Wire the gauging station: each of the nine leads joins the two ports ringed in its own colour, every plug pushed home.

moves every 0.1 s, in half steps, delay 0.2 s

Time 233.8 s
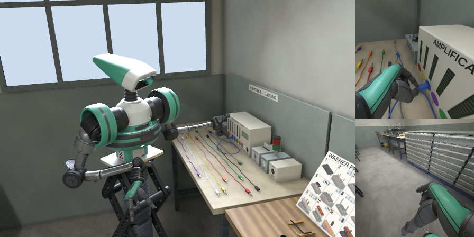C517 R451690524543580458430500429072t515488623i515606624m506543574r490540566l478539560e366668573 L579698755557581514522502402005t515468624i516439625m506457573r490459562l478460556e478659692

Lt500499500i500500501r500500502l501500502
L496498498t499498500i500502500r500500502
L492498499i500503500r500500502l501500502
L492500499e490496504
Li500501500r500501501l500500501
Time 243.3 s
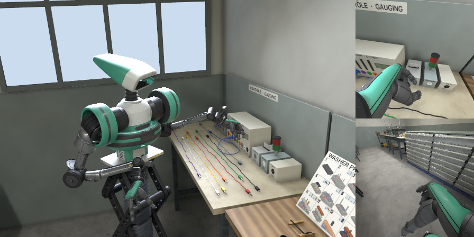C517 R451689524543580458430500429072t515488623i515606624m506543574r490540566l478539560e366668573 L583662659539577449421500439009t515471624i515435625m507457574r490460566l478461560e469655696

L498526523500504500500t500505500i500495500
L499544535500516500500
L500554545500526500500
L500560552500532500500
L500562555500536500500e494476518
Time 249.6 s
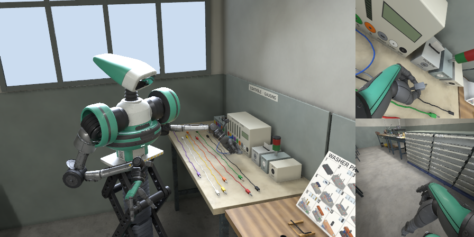C517 R451689524543580458430500429072t515488623i515606624m506543574r490540566l478539560e366668573 L582693673533535412436440452004t515467624i516440625m507455563r490457555l478458550e466653697

L502494493475476517500
L502492493475478517500
L502492493472478516500
L503494492472478516500
L505498490473476518500
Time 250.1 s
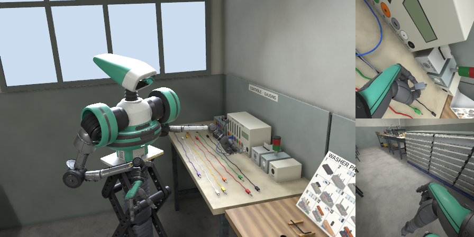C517 R451689524543580458430500429072t515488623i515606624m506543574r490540566l478539560e366668573 L583690672546520414456421458004t515467624i516440625m507455563r490457555l478458550e465654696

L506498492473478518500
L508500493473478518500
L509502495473478515500
L509504495475476517500
L509506495473476518500
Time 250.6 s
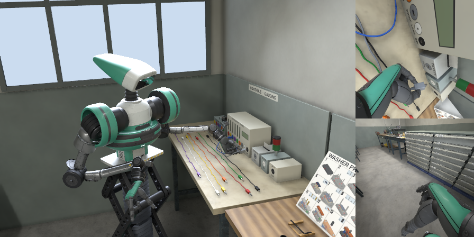C517 R451689524543580458430500429072t515488623i515606624m506543574r490540566l478539560e366668573 L586689670561508422477407472004t515467624i516440625m507455563r490457555l478458550e465657693

L512508495473478518500
L514516498472478516500
L520520499475478517500
L528534502484484512500
L535542504
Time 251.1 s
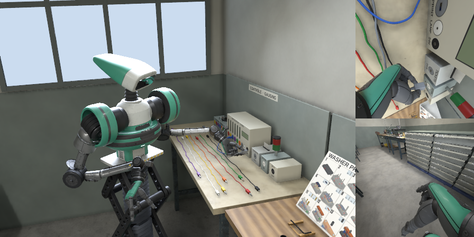C517 R451689524543580458430500429072t515488623i515606624m506543574r490540566l478539560e366668573 L589692670576501435496400493004t515467624i516440625m507455563r490457555l478458550e468660690

L531540505498498501500
L522526504
L511514504
L504502502500500500500
hold
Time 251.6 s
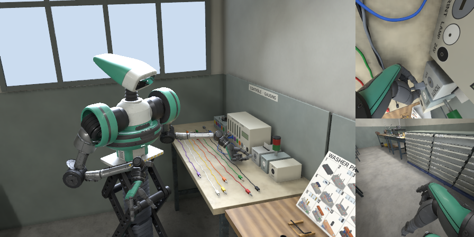C517 R451689524543580458430500429072t515488623i515606624m506543574r490540566l478539560e366668573 L596701671579501439500400498004t515467624i516440625m507455563r490457555l478458550e475662688

hold
L504500499502492499500e496500501
L511498498500484497500e495502497
L511498498499486498500
L511498498500492500500
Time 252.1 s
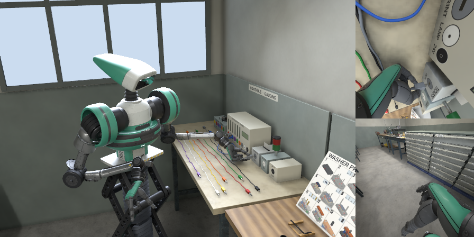C517 R451690524543580458430500429072t515488623i515606624m506543574r490540566l478539560e366668573 L597701671581501442499400498004t515467624i516440625m507455563r490457555l478458550e474663688

L507500499500496500500
L506500500
L503502500
L503504500
L503504500
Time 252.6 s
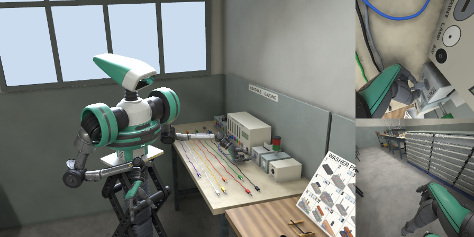C517 R451689524543580458430500429072t515488623i515606624m506543574r490540566l478539560e366668573 L600700671584500446499400498004t514467624i516440625m507455563r490457555l478458550e475663687

hold
L503502497500502500500
L502498496
L502498496500504500500
L503498497500504500500
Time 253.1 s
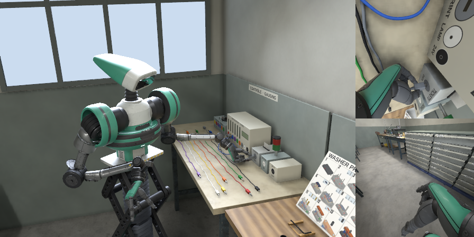C517 R451689524543580458430500429072t515488623i515606624m506543574r490540566l478539560e366668573 L600701670584500446499400498004t514467624i516440625m507455563r490457555l478458550e476663687

L504498499500506500500
L504498502500508500500
L505498503500512500500
L507498505500512500500
hold
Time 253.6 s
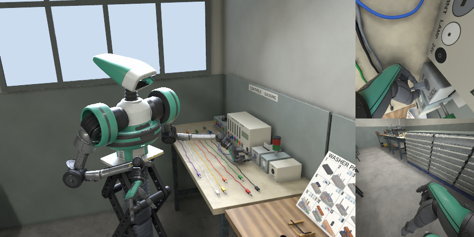C517 R451689524543580458430500429072t515488623i515606624m506543574r490540566l478539560e366668573 L600701670581500441499400498004t514467624i516440625m507455563r490457555l478458550e478662688

L504498502
hold
hold
L503496503t504473489i505528487r500500501l501500501
L502492506t505464482i507537479
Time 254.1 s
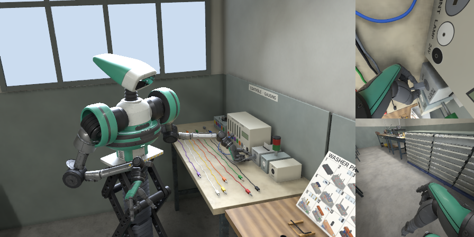C517 R451689524543580458430500429072t515488623i515606624m506543574r490540566l478539560e366668573 L600701671578500438499400498004t514467624i516440625m507455563r490457555l478458550e479662688

L507492505497500500500t506463482
L508494503496500501500t506463481
Li508538478r500500499
hold
hold
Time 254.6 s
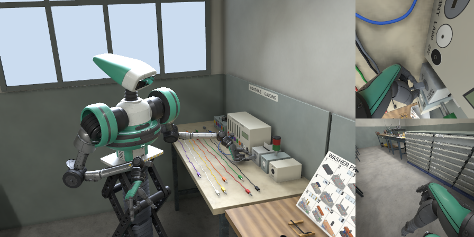C517 R451689524543580458430500429072t515488623i515606624m506543574r490540566l478539560e366668573 L600701672578500438501400500003t514465623i516439625m507455563r490457556l478458551e480662689

L511492501496500501500
L515490503494500502500
L514490504494500502500
L513492502
hold
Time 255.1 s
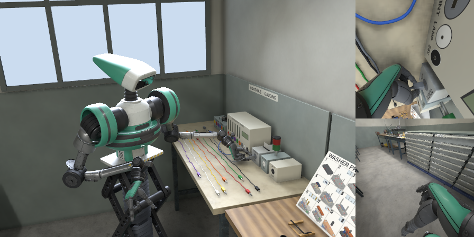C517 R451689524543580458430500429072t515488623i515606624m506543574r490540566l478539560e366668573 L601700672578500437503400503002t513464623i515438625m507455563r490457556l478458551e481661689

hold
L517490501497498500500
L521486503494498502500
hold
hold
